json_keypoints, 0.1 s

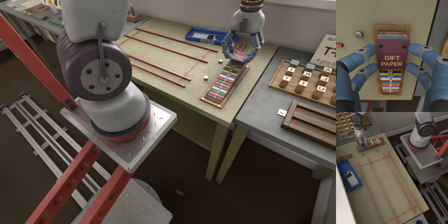R 726 -173 858, -1 -2 -100, 6 -100 2, 51, tips 19 -33 147, 18 34 147, -18 32 147, -18 -34 147. Base. Camera 174 -321 1225, 43 44 -78, 60 -79 -11
{"arm": {"points": [726.8, -171.0, 978.4, 724.2, -137.9, 857.7, 728.2, -208.7, 859.1], "thumb": [18.6, -33.0, 146.7], "index": [18.4, 34.0, 146.8], "middle": [-18.4, 32.4, 146.7], "ring": [-18.4, -34.4, 146.8]}, "base": [0.0, 0.0, 0.000]}

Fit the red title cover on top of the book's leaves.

{"arm": {"points": [726.9, -171.1, 974.4, 724.5, -139.4, 853.8, 728.3, -207.4, 855.1], "thumb": [18.6, -32.4, 146.7], "index": [18.4, 31.3, 146.6], "middle": [-18.4, 31.0, 146.5], "ring": [-18.4, -31.4, 146.5]}, "base": [0.0, 0.1, 0.000]}
